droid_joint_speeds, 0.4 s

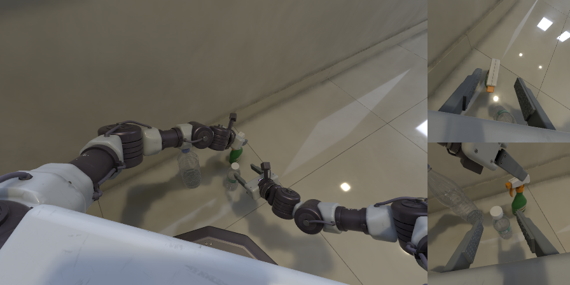R joints 47 31 -117 90 27 -24 -118, 485 -19 256, 60 57 -56, 69 -72 0, 68. L joints 48 19 -84 68 -14 -32 -104, 635 32 260, 61 -28 -75, -42 -91 0, 68. Torso joints 299. Camera 122 16 997, 53 13 -84, 23 -97 0

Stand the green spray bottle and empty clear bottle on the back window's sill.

[-0.02, -0.01, 0.02, -0.03, -0.01, 0.02, 0.00, 0.35, 0.00, -0.01, -0.01, -0.02, 0.02, 0.02, 0.00, 0.35, -0.005]
